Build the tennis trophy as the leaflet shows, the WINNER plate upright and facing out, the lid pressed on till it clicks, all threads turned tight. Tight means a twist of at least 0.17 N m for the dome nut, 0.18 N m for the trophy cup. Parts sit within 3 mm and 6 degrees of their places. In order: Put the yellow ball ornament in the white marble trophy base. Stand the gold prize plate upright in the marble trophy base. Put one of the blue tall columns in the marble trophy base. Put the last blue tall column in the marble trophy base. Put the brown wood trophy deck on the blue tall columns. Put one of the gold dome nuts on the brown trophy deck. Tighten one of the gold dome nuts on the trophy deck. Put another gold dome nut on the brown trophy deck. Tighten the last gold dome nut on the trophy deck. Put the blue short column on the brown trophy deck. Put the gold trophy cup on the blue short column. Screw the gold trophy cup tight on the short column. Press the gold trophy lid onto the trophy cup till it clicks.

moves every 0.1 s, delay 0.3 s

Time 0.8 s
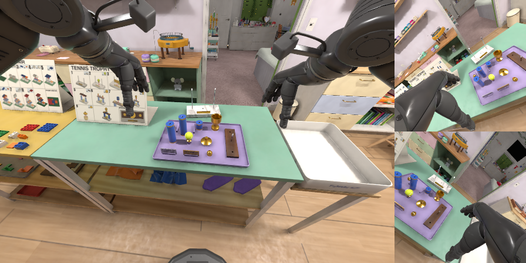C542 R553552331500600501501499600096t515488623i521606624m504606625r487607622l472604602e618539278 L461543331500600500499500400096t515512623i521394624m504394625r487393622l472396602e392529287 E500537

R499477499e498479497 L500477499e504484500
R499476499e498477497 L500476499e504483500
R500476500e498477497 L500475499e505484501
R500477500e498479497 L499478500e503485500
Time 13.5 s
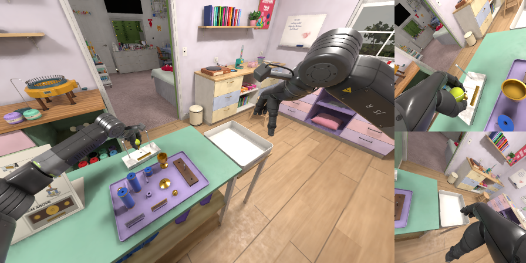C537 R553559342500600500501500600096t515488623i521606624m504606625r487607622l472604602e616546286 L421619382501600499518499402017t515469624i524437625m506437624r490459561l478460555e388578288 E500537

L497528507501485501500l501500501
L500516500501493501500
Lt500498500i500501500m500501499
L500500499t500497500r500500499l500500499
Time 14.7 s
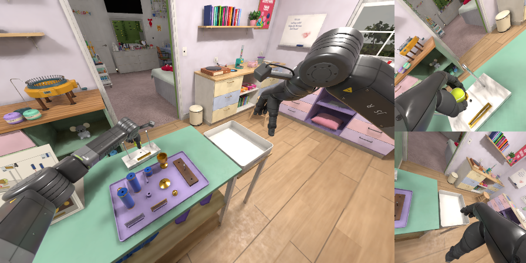C537 R553559342500600500501500600096t515488623i521606624m504606625r487607622l472604602e616546286 L416632392500600500550500413018t515470624i524437625m507437625r490459562l479460556e400583296 E500537

L500500499499500501500t500500499
L500502499497500502500r500500501l500501501
L501504499495500504500
L501505499494500505500
L502505499494500505500l501500501
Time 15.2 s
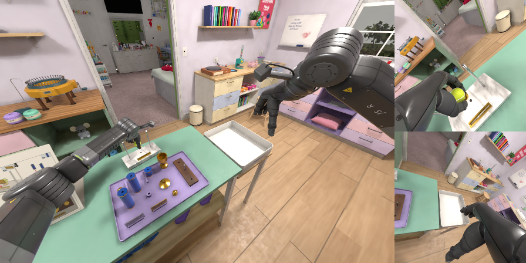C537 R553558342500600500501500600096t515488623i521606624m504606625r487607622l472604602e616546286 L416633392499600499550500413018t515470624i524437625m507437625r490459564l478461557e401583296 E500537

L501505499494499505500
L501506499495500504500
L500506499496500504500
L500504499497500503500
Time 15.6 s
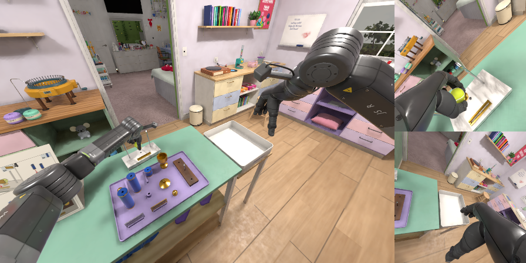C537 R553559342500600500501500600096t515488623i521606624m504606625r487607622l472604602e616546286 L416635392493599491550496414019t515471624i524437625m507437625r490459564l479461558e406582299 E500537

L501502499
hold
hold
hold
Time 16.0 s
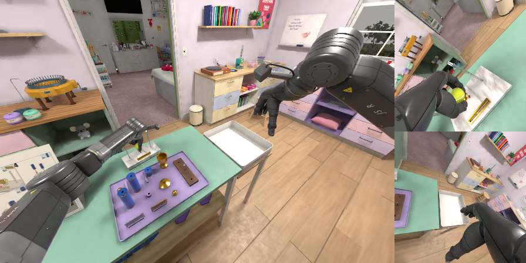C537 R553559342500600500501500600096t515488623i521606624m504606625r487607622l472604602e616546286 L416637391489598486551494414019t515471623i524437625m507437625r490459564l479461559e409582301 E500537

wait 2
L499499499
L499500500
hold
L500500500
L499500499
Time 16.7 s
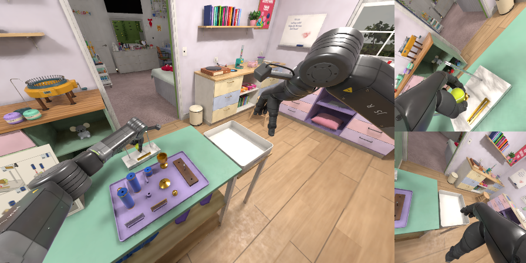C537 R553558342500600500501500600096t515488623i521606624m504606625r487607622l472604602e616546286 L416638391488598486551494414019t515471623i524437625m507437625r490459564l479461559e409582301 E500537

L500501499
L500501499
L500501499
hold
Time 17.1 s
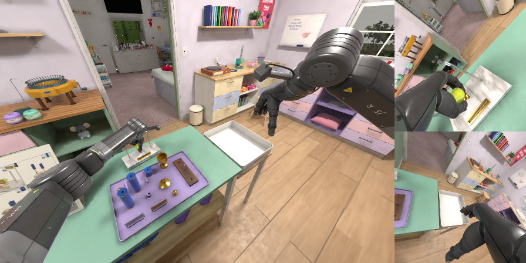C537 R553559342500600500501500600096t515488623i521606624m504606625r487607622l472604602e616546286 L416638392488598486551494414019t515471623i524437625m507437625r490459564l479461559e410582301 E500537

L500501499
L500501499
L500502499
hold
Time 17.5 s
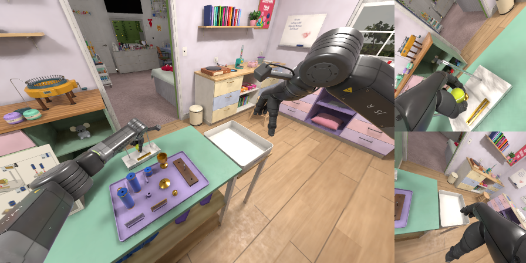C537 R553559342500600500501500600096t515488623i521606624m504606625r487607622l472604602e616546286 L416639392488598486551494414019t515471623i524437625m507437625r490459564l479461559e410582301 E500537

hold
hold
hold
hold
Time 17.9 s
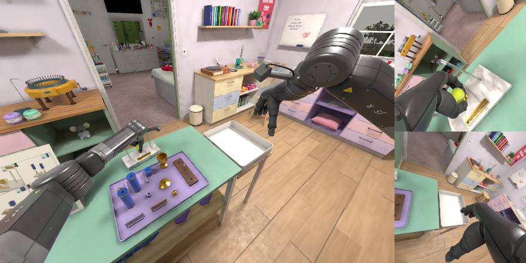C537 R553558342500600500501500600096t515488623i521606624m504606625r487607622l472604602e616546286 L416640392488598486551494414019t515471623i524437625m507437625r490459564l479461559e410583301 E500537

hold
L500500499
L500501498
L500503498
L500503499
L500503499
L500502499
L500502499
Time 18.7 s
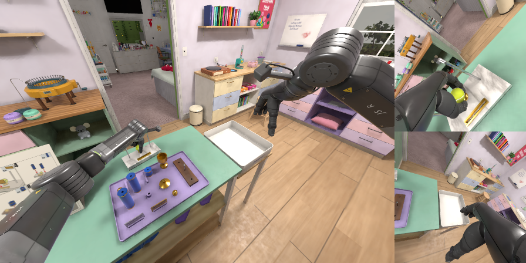C537 R553558342500600500501500600096t515488623i521606624m504606625r487607622l472604602e616546286 L416641391488598486551494414019t515471623i524437625m507437625r490459564l479461559e410583301 E500537

hold
L500500499
hold
hold
